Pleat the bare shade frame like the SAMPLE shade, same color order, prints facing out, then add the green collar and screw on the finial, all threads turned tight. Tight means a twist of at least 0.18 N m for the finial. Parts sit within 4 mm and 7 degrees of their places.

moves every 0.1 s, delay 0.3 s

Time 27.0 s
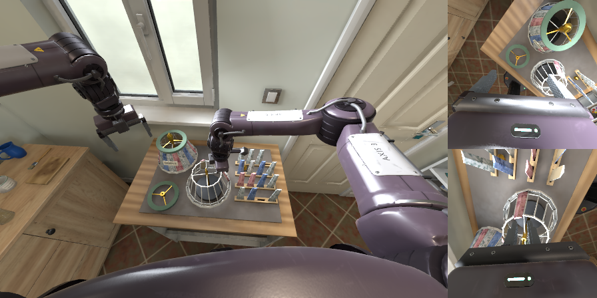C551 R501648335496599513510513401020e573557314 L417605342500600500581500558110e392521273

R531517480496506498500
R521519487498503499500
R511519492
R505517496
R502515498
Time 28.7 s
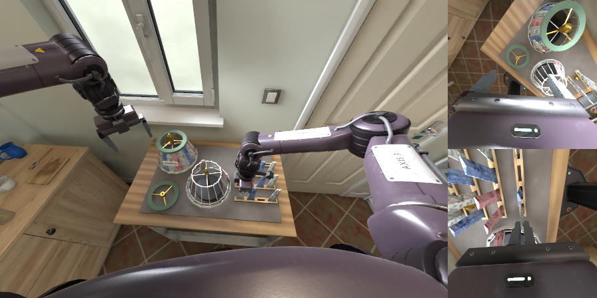C551 R522664322500600500493500400005e587562308 L417606342500600500581500558110e392521273

R501497499
R501491499
R500484498
R497476495
R491469491499500500500e497486503
R477467485496501502500e485481508
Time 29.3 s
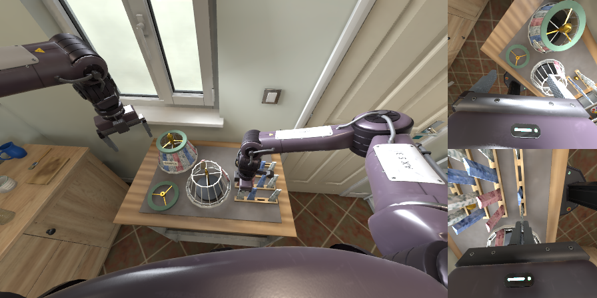C551 R522661322500600500493500400004e588561308 L417606342500600500581500558110e392521273

R462469481493501503500e472476513
R451476485492500504500e461477513
R446483492492500504500e456486512
R451490500492500503500
R457495505494500504500
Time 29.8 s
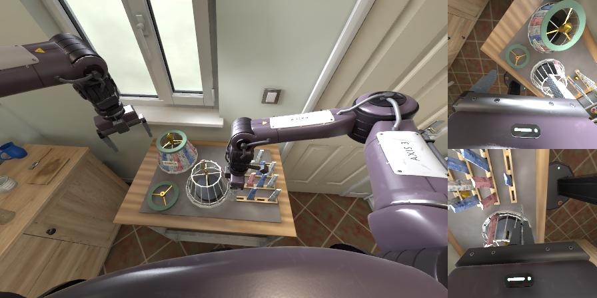C551 R506644316496600492493492401004e577549313 L417605342500600500581500558110e392521273

R468501506496500503500
R476502506
R484505503
R490509500500500501500
R496512498
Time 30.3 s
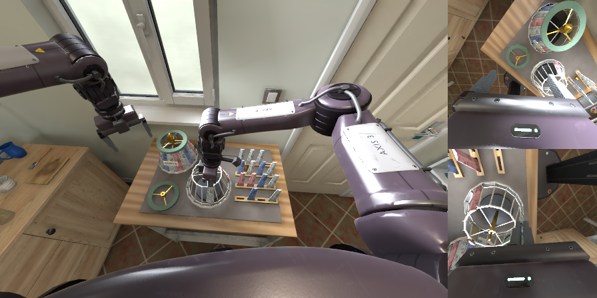C551 R484643318492598482493481402004e559551316 L417606342500600500581500558110e392521273

R500513497
R502511497
R502508497
R501504498
hold
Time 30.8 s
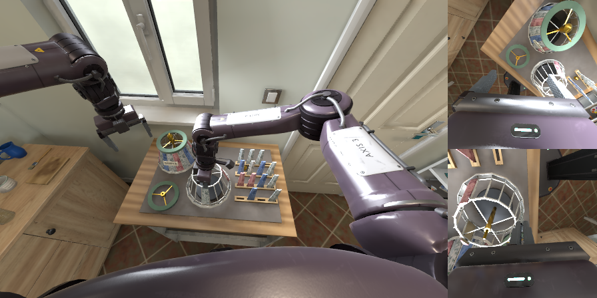C551 R481649317491598482494481402004e556555316 L417606342500600500581500558110e392521273

hold
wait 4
R502502499
R502504499
R503505498499501500500
R504504498499500499500
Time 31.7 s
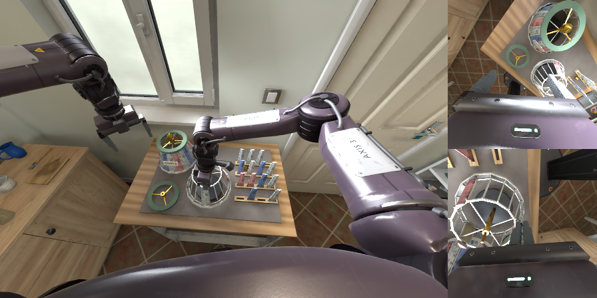C551 R481650317491598482494481402004e556556316 L417606342500600500581500558110e392521273

R499504500499499497500
R493505502497499494500
R494506504494499495500
R496505506494499497500
R499503504496500499500
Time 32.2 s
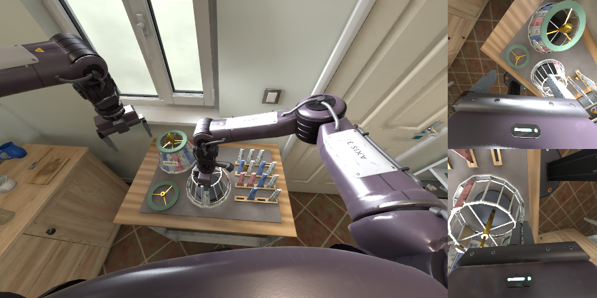C551 R481653318494598479493479402004e549557315 L417605342500600500581500558110e392521273

hold
hold
hold
hold
hold
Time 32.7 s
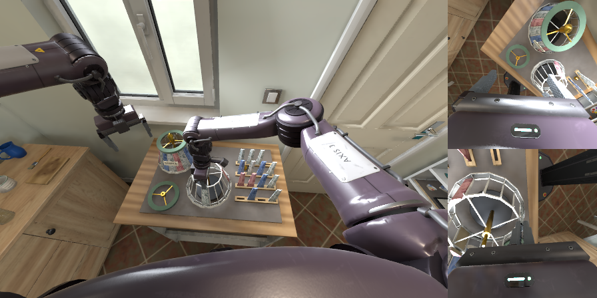C551 R479655320498596472493472404004e545558314 L418606342500600500581500558110e393521273

R501499499500500500516
hold
hold
hold
hold
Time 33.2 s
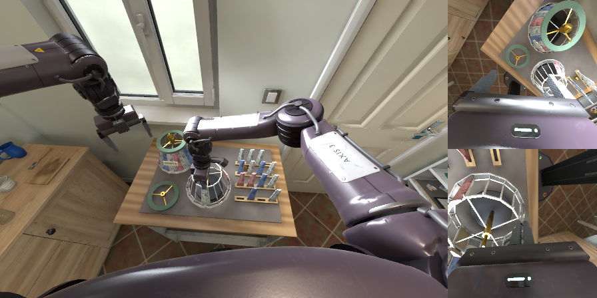C551 R479655320499596472493472404004e544558315 L417606342500600500581500558110e392521273

hold
R502496500
R502489502
R508484503e505486500
R520484504501500500500e514480504
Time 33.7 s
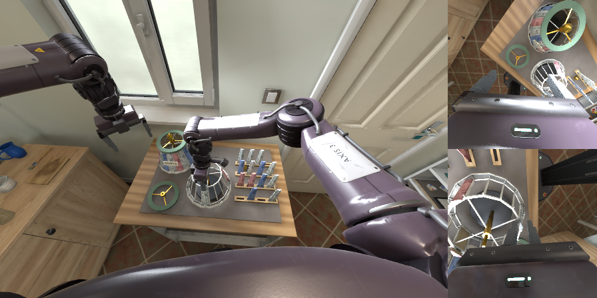C551 R479655320498596472493472404020e544558315 L417606342500600500581500558110e392521273

R536489503503500500500e530479504
R552497501507500500500
R562503499509500500500
R564506498510500499500
R562508498511500499500
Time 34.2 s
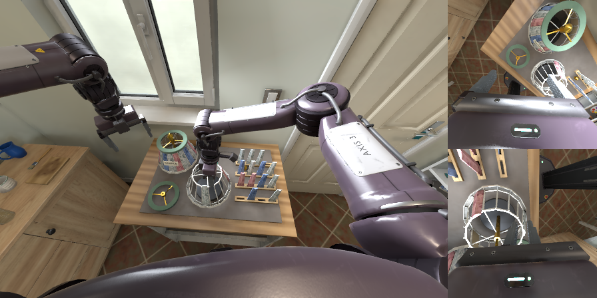C551 R494649322499598478493478403020e560549316 L418606342500600500581500558110e393521273

R558510498511499499500
R552511497509500499500
R543512497506500499500
R532514498503500499500
R519517499
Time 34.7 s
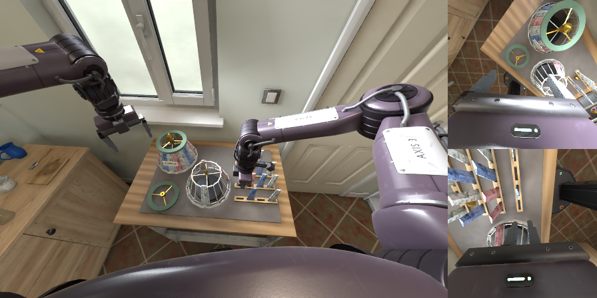C551 R526654322499600497493497400020e589548308 L417606342500600500581500558110e392521273

R510517499
R503516499
R501511499
R500504499
R500500499
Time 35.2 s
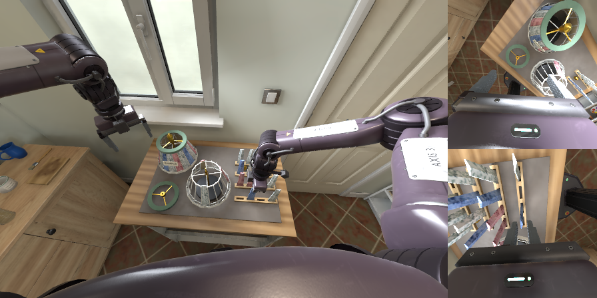C551 R536663321500600500493500400020e595553305 L417606342500600500581500558110e392521273

hold
hold
hold
hold
hold
R499500499
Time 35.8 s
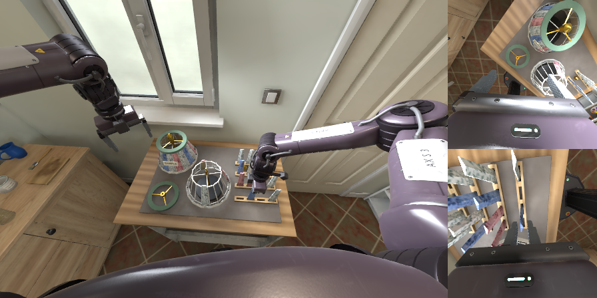C551 R536665321500600500493500400020e595553305 L417606342500600500581500558110e392521273

hold
R500499499
hold
R501499499501500500480
hold
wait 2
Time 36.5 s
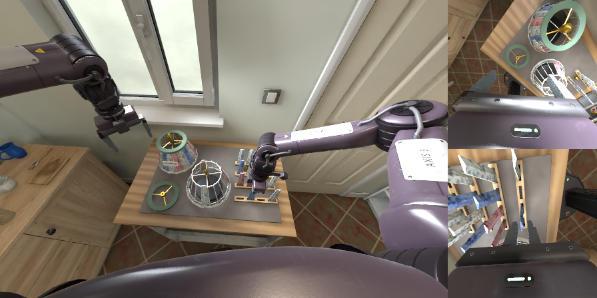C551 R535665321500600500493500400020e595553305 L417606342500600500581500558110e392521273

hold
hold
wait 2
R500497499
R500490499
R500483498
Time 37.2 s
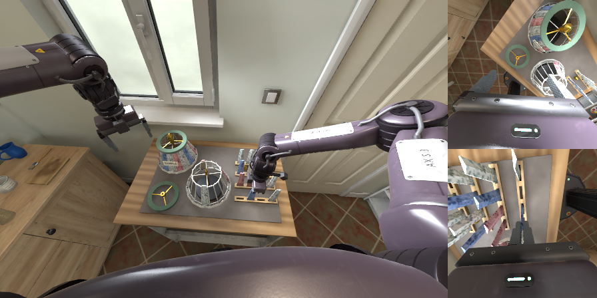C551 R535665321500600500493500400004e595553305 L417606342500600500581500558110e392521273

R494477494499500501500e499487500
R486473489499501501500
R470474481498505501500
R454477476497508503500
R444481477496511504500e466500517
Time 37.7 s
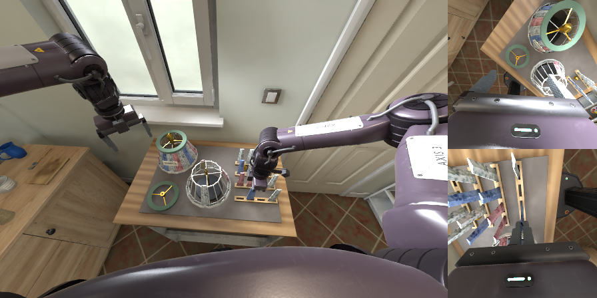C551 R532654319499600500492500400004e595547305 L417605342500600500581500558110e392521273

R440484483494514505500e460503516
R437487492494515505500e457506515
R438489500494514505500e456507512
R444492508494512504500e458506509
R452497514496510503500e463507507
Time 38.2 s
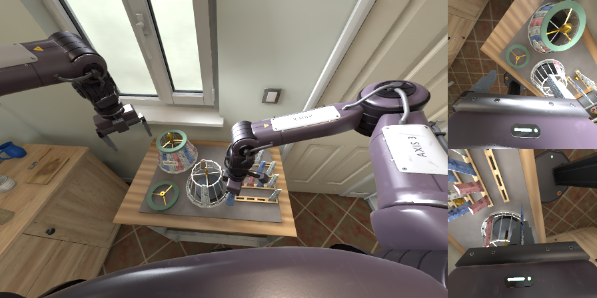C551 R502644310492599492470490405004e577548313 L417605342500600500581500558110e392521273

R462498516498506503500
R472500515499503502500
R482504511
R488508507500501501500
R494511502
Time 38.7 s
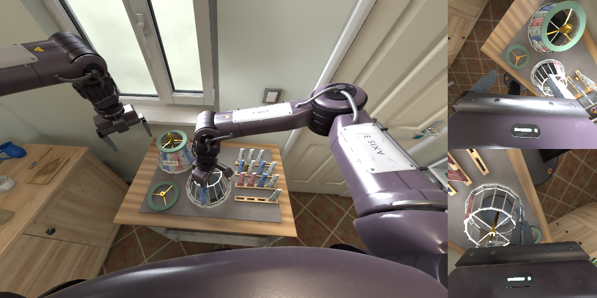C551 R477642317485598487457481412004e557551316 L417605342500600500581500558110e392521273

R499513498
R501512497
R501509497
R501505498
hold
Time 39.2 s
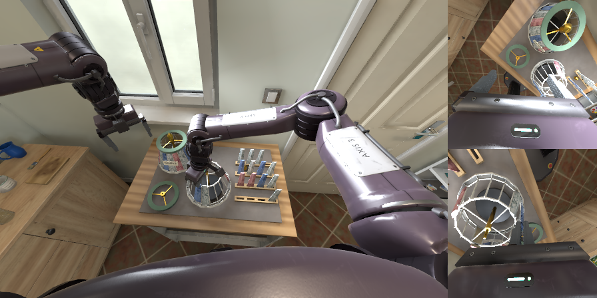C551 R473649319484598486456481412004e553555316 L417605342500600500581500558110e392521273

hold
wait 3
R502499498
hold
R502499499
hold
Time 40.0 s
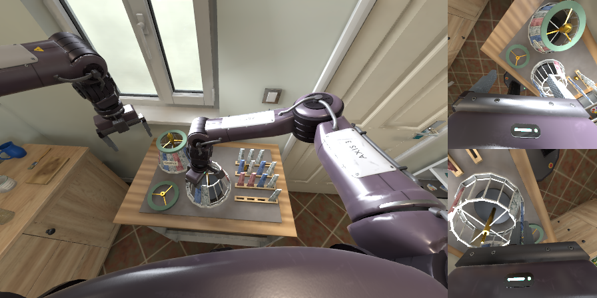C551 R473650319484598487456481412004e553556316 L417605342500600500581500558110e392521273

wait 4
R501501499
R501503498
R502505497
R503505497
R499504501498499498500
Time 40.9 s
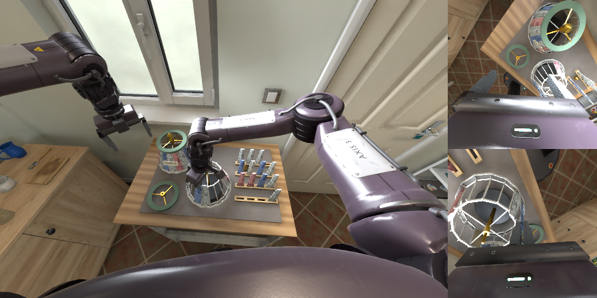C551 R473651319484598487456481412004e553556316 L417605342500600500581500558110e392521273

R495504505495499496500
R496505507493499497500
R500506507493499500500
R503503504495500501500
hold
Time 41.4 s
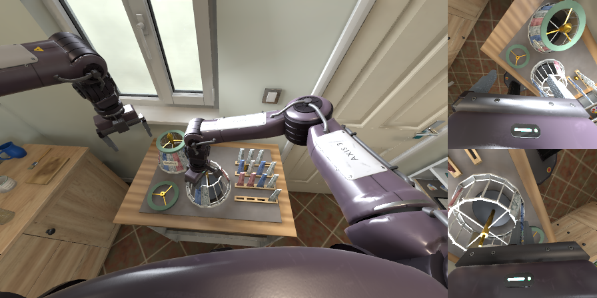C551 R472654320488597480457477413004e546558315 L417605342500600500581500558110e392521273

hold
hold
hold
R500500499
R501500499500500500516
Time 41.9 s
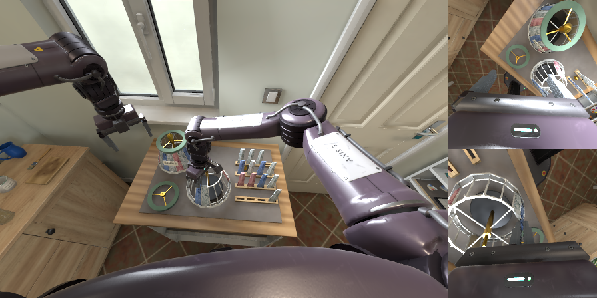C551 R472655322488596475457472414004e546559315 L417605342500600500581500558110e392521273

hold
hold
hold
hold
R501499499
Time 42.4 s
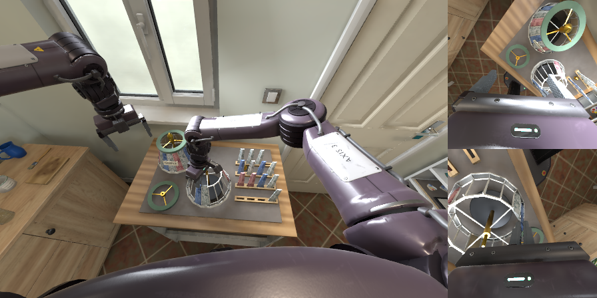C551 R472655322488596475457472414005e546559315 L417605342500600500581500558110e392521273

R501495500
R502489502
R510483504501499500500e505486502
R521480505502498500500
R535482509504495500500
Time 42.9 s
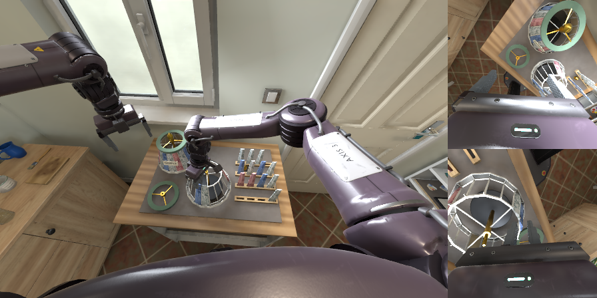C551 R472653322488596475457473414020e546558315 L417605342500600500581500558110e392521273

R550490512507490499500
R558499515509487498500
R559506517510485497500e535488497
R556512519510485497500e529490495
R551516520510486497500e525494495
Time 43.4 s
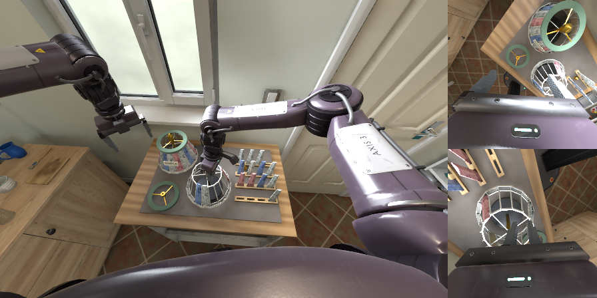C551 R493647328492598484469482407020e563550315 L418606342500600500581500558110e392521273

R544517518508488497500
R536516515505492497500
R527517510503496498500
R516518507
R508517503
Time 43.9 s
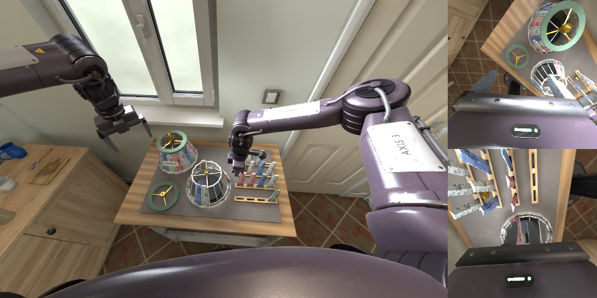C551 R519656339499600499492498400020e577548313 L417606342500600500581500558110e392522273

R503515500
R501511498
hold
R500500499
hold
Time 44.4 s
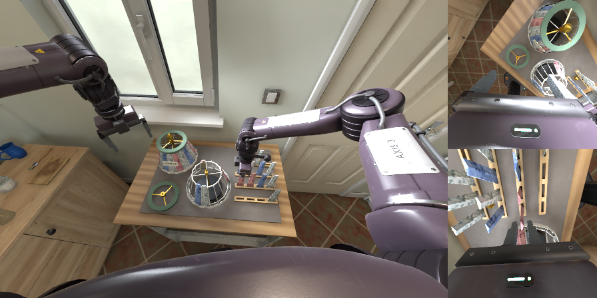C551 R523665341500600500493500400020e578552312 L417606342500600500581500558110e392522273

hold
hold
hold
R500499499
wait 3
R501500498500500500480
hold
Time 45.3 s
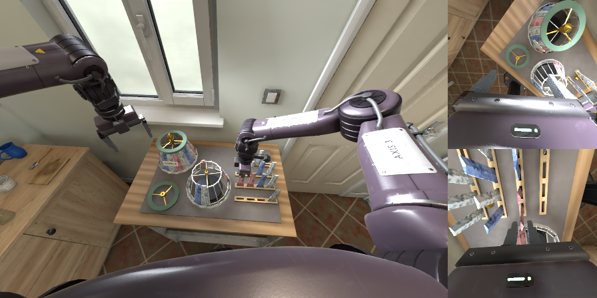C551 R523665341500600500493500400020e578552313 L417606342500600500581500558110e392522273

hold
R500499499
hold
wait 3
R501499499
R501498499
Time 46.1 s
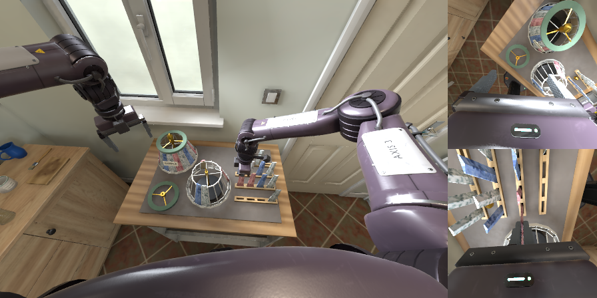C551 R523665341500600500493500400004e577552313 L417606342500600500581500558110e392522273

R501493499
R501486499
R500477496e502485499
R498467491500501500500
R492460481500505501500
R484458469500511502500
R476461460500517502500
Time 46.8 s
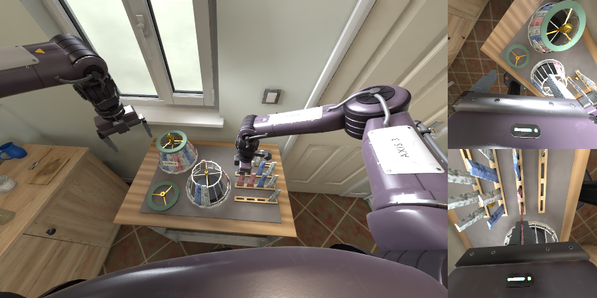C551 R523657340500600500493500400004e580546311 L417606342500600500581500558110e392521272

R469464456499523504500e495490500
R461469458498527505500e486494504
R455474462498529505500e477497507
R448481468497530505500
R442487478497531506500
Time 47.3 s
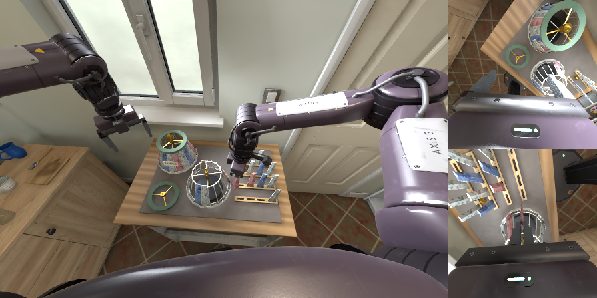C551 R510636322495600501463499407004e580540311 L417606342500600500581500558110e392521273

R440496493496530506500
R442507509496530506500e455516506
R451516523496526506500e464516503
R464522531497520505500
R478524532499513503500
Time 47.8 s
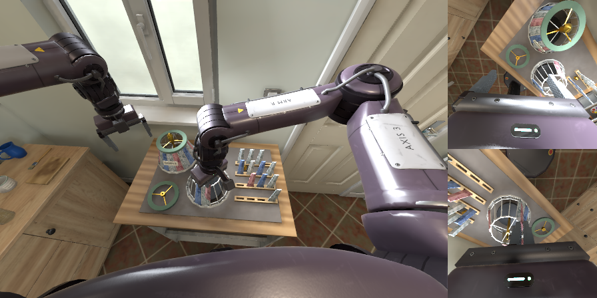C551 R479629311486599501419489442004e558544316 L417605342500600500581500558110e392521273

R489522528500508502500
R495519522500504502500
R498517515
R498515507
R498515501
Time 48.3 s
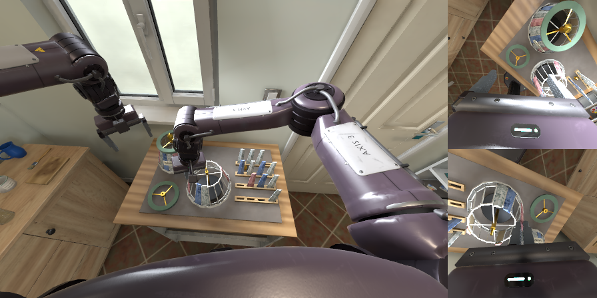C551 R464640326480598501407481468004e548552315 L418605342500600500581500558110e393521273

R499513499
R500511499
R500507499
R501502499
hold
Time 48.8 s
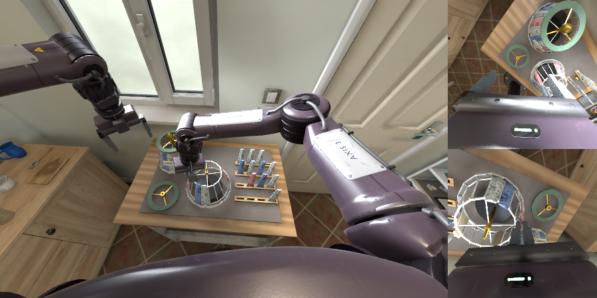C551 R462649329480598501407481468004e545557315 L417605342500600500581500558110e392521273

hold
hold
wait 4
R502502499
R502504499500501501500
R501505497
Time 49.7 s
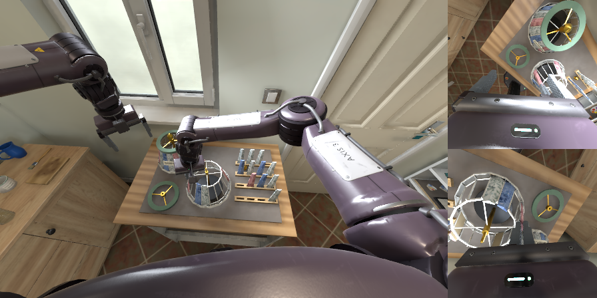C551 R461650329479598501407481468004e545557315 L417605342500600500581500558110e392521273

R501504496
R501504501497499500500
R501504507494498501500e492502499
R504505508493499504500e501504500
R507505506495499506500
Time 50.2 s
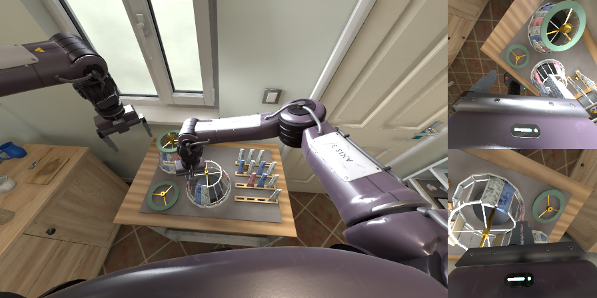C551 R461653329479598500407480469004e545559315 L417605342500600500581500558110e392521273

R506504502
R503501499
hold
hold
R500499498499500500516
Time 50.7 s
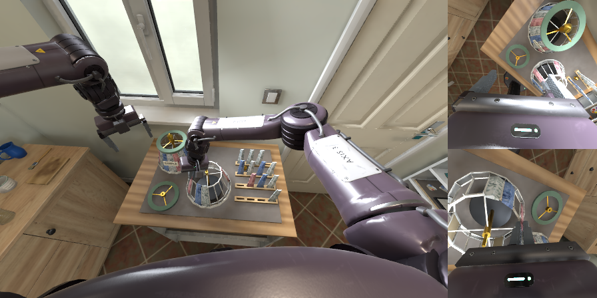C551 R463656332473596492409472469004e547561314 L417606342500600500581500558110e392521273

R501499499
hold
hold
hold
hold
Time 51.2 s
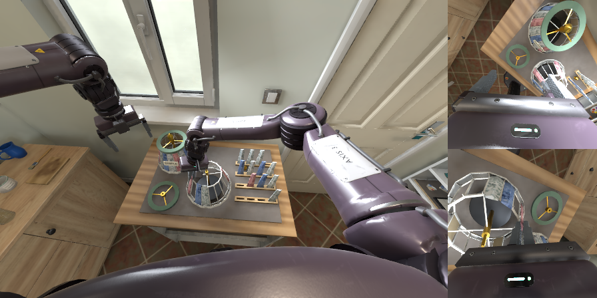C551 R463656332474596491409472469019e547561315 L417606342500600500581500558110e392521273

R501498498
R503492499
R508484500501500500500
R521481497501498500500
R536482493502493499500
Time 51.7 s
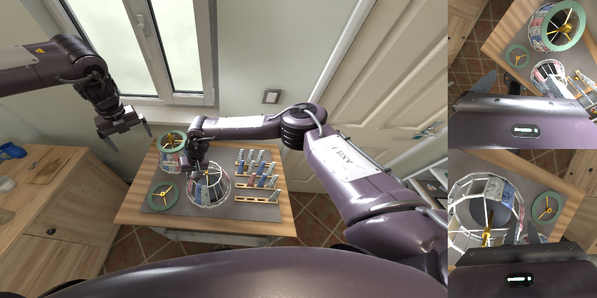C551 R463654332473596491409472469020e548561315 L417606342500600500581500558110e392521273

R550487491505484498500e537480501
R561495489508475496500
R565500491509468494500
R565504496509465493500
R564507501507464493500e528482492
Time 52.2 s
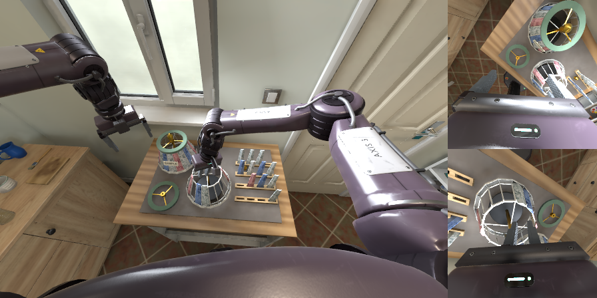C551 R484647329478597494418478447020e567552315 L418606342500600500581500558110e392521273

R563509506506464493500e522483492
R560511513505465493500e520487492
R557514517505468493500
R548515518503477494500e514506495
R537514517501486496500e513510496
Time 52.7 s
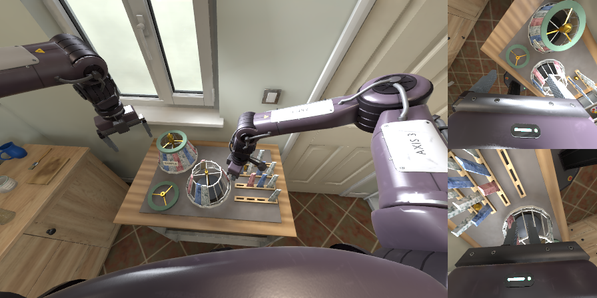C551 R519651332494600498469496405020e583543310 L417606342500600500581500558110e392522273

R525516512501493498500
R513517507e500516501
R505516503e501520501
R502514500500500500500e498514502
R501509499e497507503
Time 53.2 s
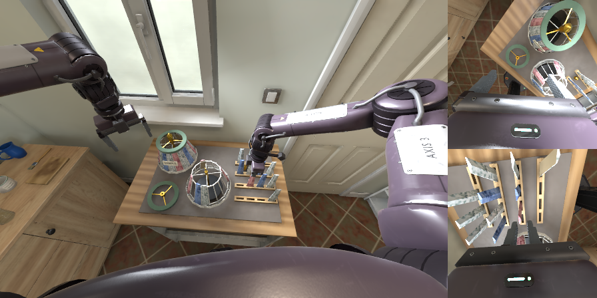C551 R536660340500600500493500400020e588547308 L417605342500600500581500558110e392521273

hold
hold
hold
R500499498500500500480
hold
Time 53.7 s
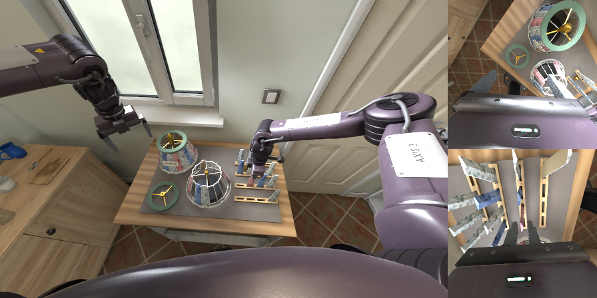C551 R537665340500600500493500400020e589551308 L417606342500600500581500558110e392521273

R500499499
hold
hold
hold
hold
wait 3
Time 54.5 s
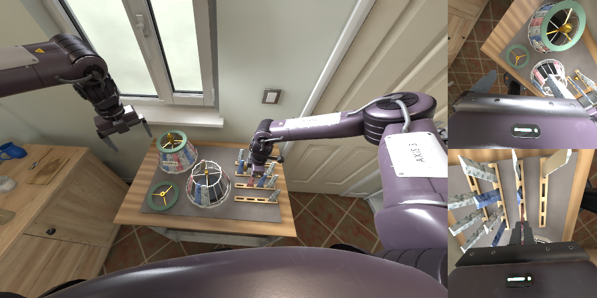C551 R537665340500600500493500400004e588551308 L417606342500600500581500558110e392521273

R501497499
R501489499
R499481498
R495475493
R488470486499498500500
R471470478496493500500
R456473472493488501500e470489512
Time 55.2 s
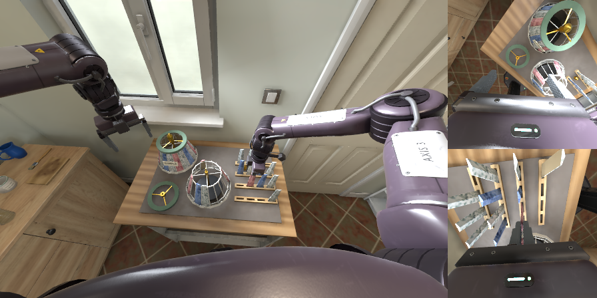C551 R536657339500600500493500400004e590548307 L417606342500600500581500558110e392521273

R446478473492485501500e460490515
R442483476491484502500e453496515
R444489480492485503500e453501512
R449493484493487503500e453501508
R459497488495491502500e459503505
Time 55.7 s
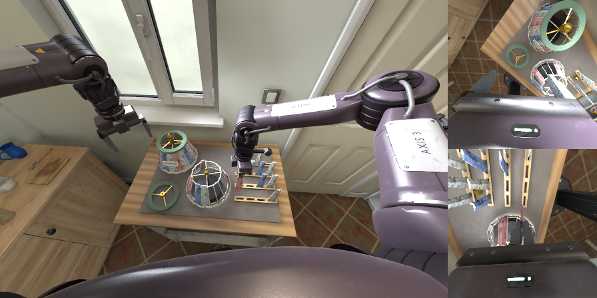C551 R512644327500599488516488402004e575542313 L417606342500600500581500558110e392522273

R468500492497495502500
R478505494
R487509495500499501500
R495512496
R500514496
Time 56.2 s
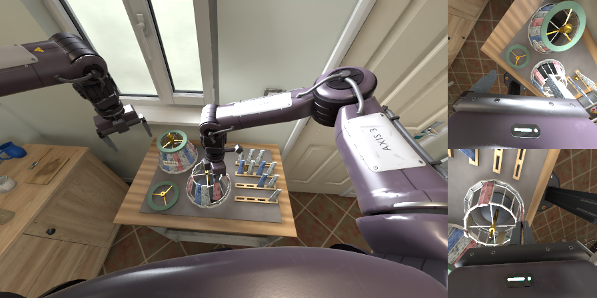C551 R490643321499598479531481407004e557544315 L417605342500600500581500558110e392521273

R502512497
R503509497
R502505497
hold
hold
